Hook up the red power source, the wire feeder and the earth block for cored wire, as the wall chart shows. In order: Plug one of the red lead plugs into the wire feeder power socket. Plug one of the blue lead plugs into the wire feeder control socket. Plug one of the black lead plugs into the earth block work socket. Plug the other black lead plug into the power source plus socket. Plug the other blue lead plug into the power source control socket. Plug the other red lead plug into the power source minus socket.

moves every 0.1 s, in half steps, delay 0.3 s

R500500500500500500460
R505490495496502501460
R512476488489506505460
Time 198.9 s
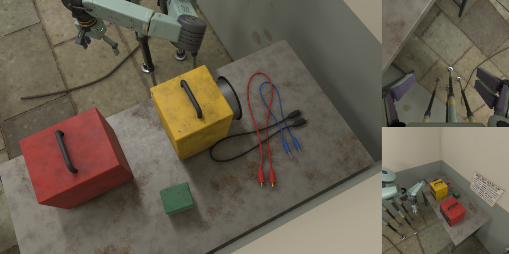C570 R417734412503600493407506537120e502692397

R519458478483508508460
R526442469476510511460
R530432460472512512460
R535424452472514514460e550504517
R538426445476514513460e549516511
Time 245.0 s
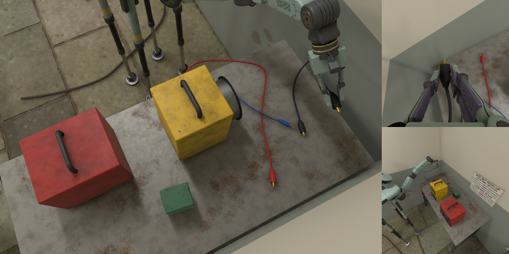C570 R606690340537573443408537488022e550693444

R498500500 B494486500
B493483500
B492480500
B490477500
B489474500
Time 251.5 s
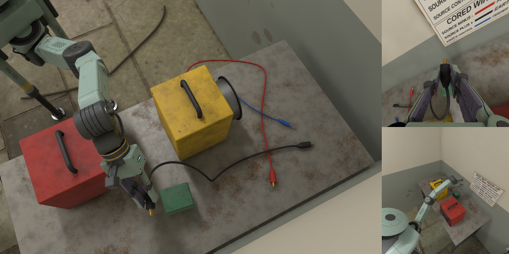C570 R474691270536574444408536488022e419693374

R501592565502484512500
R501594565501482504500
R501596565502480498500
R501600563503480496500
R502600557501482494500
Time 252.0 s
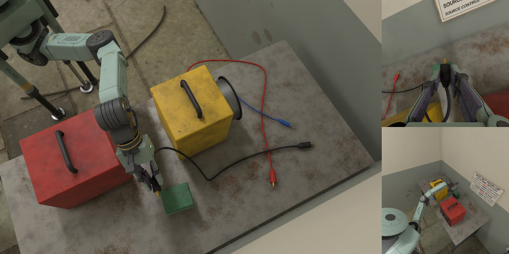C570 R475712284531581450405523478022e433703393

R510600542501490492500e519548553
R517598525503498490500e514546532
R522588503505506493500e511542512
R522566489505510495500
R516546488503510494500
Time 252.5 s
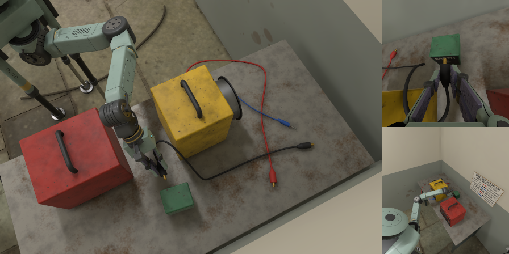C570 R476738299543579456411528464022e440713413

R511532491503506496500
R506516497500504498500
hold
hold
R500498500
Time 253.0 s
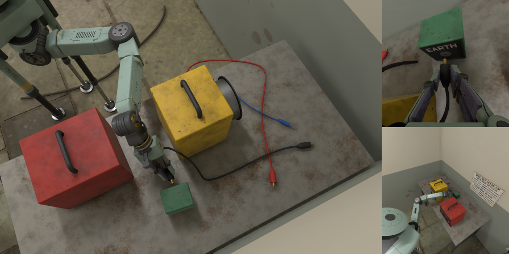C570 R481755298544578456410534471022e442721414

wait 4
R502498498
hold
R500500500
hold
R500500500
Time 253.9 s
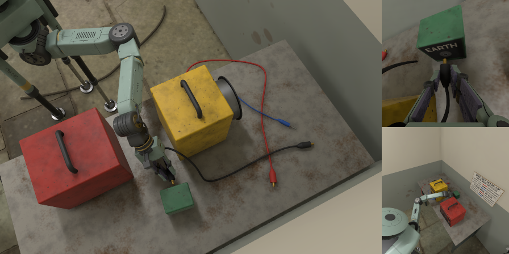C570 R481755298544578456410534472022e442722414

R501500496500504500500
R501500492498506500500
R501500490498506500500
R501500490
R501500490
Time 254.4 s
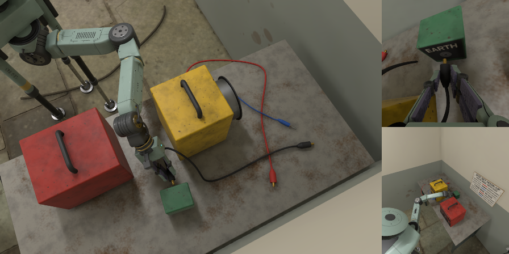C570 R481755298543578455410534473022e442722413

R503500490500502500500
R504500488
R504500488
R502498488
R502496486
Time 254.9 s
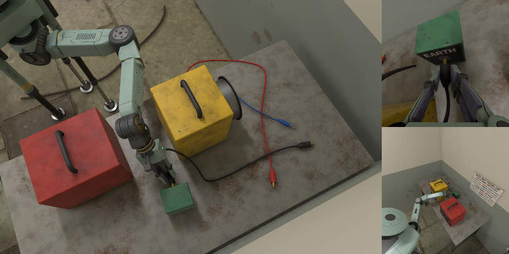C570 R482755295542578453409534475022e442722412

R502496486
R502498484
R502498484
R504498482
R505498478
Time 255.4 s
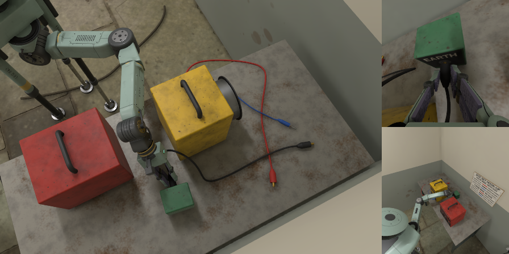C570 R483755293542579454409534476022e441722408

R505498477
R505498478
R506498473494502497500
R500502498500500500500
hold
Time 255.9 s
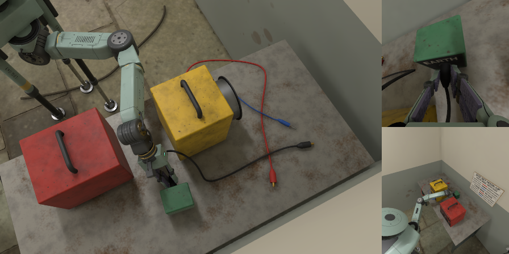C570 R484755291541579455409534475022e441722406

hold
hold
hold
hold
R498502500
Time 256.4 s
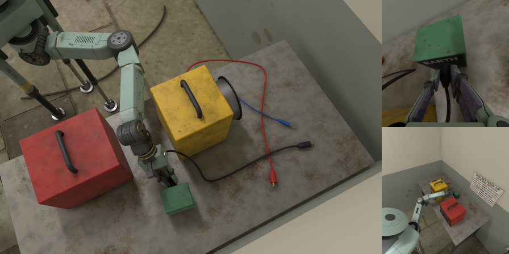C570 R484755291542580456409534475022e441722406

R497502504
hold
R497502504
hold
hold
R500500500500500500500
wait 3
R500500502500500500513
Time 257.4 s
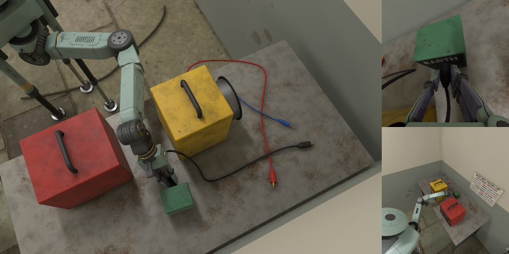C570 R484755291542579455409534475022e441722406

hold
hold
hold
R495494503
R488478516502500502500
R478456529
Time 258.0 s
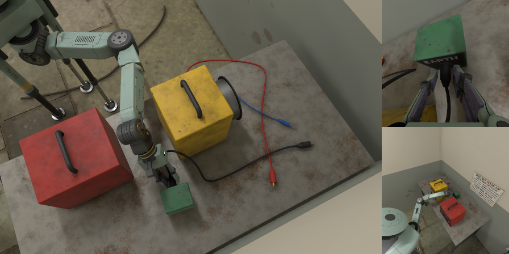C570 R484755292542579455409534475036e441722407

R469438536
R467422536500498502500
R474406527497492506500
R488396514495486507500
R500392498494482511500
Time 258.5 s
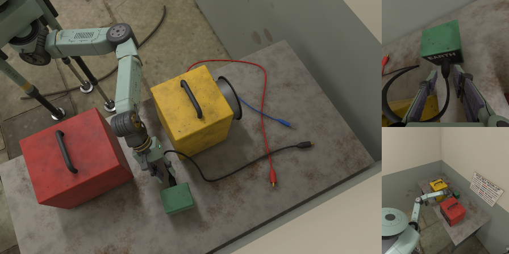C570 R479747297542579456409534475035e441717412

R508392487492478513500
R510394483492472511500
R508404485493470509500e474462438
R502422486493470505500e478476440
R499444490495472503500e479480451
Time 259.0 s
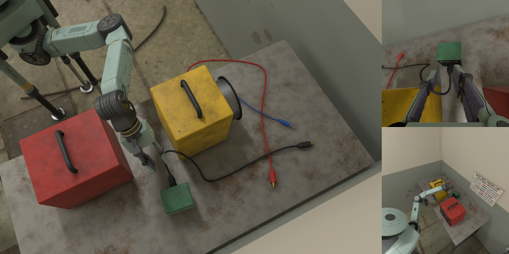C570 R477720299541580457411525462035e437704408

R497456494498476502500e481486459
R499470496498484500500e490496468
R500488498500492500500
hold
R500500500
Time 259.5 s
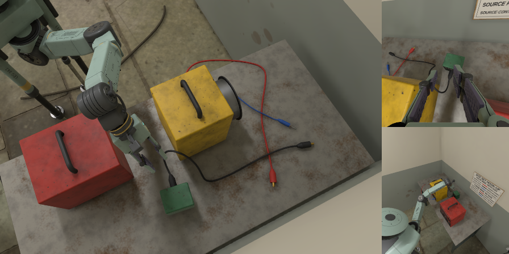C570 R477701296546581464423517439035e430696394

hold
hold
B502503500
B505507500
B509511500
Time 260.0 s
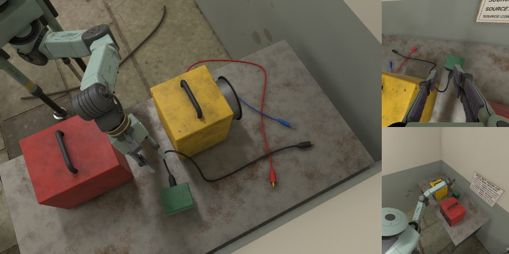C570 R477699296547581466425517436035e430696392

B512515500
B515519500
B517523500
B520526500
B523529501
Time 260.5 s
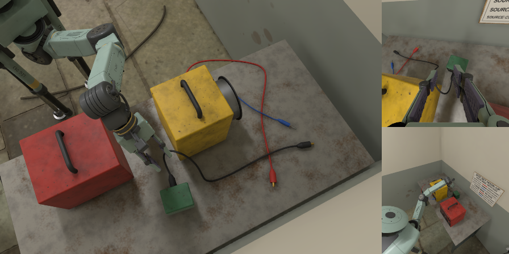C570 R482699297547581466425517436035e435696393

B525532501
B527535500
B529538500
B530539501
B531542501
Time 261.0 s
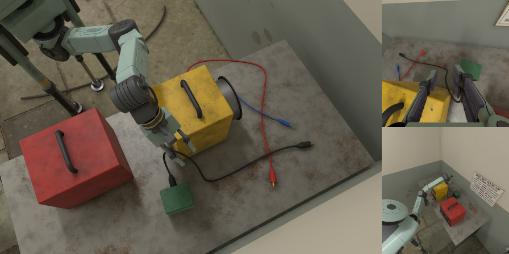C570 R500699301547581466425517436035e453696397

B532543500
B534544500
B535545501
B535545501
B535546501
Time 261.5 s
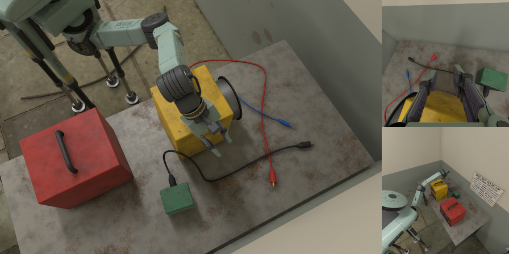C570 R526699308547581466425517436035e479696404

B535545500
B533543500
B533543500
B532542501
B531541501
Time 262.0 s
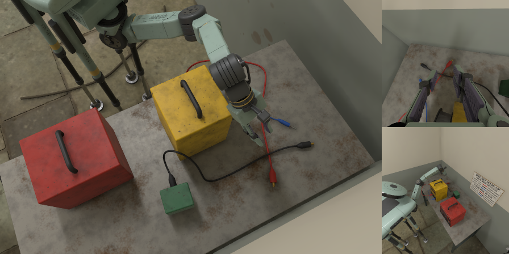C570 R557699316547581466425517436035e509696411

B529538501
B527535500
R500500500 B525533500
B523531500
B521527501
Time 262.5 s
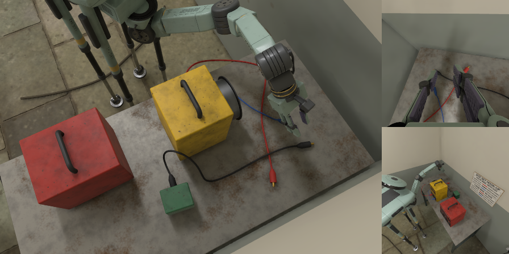C570 R584699322548581466425517436035e536696418

B518523501
B515519500
B512515500
B509512500
B506508500
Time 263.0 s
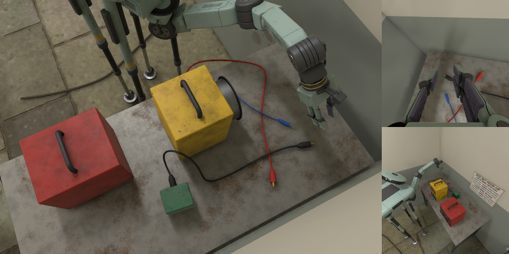C570 R603699327548581466425517436035e555696423

B503504500
hold
hold
R498514498497494504500
R496532497497486508500
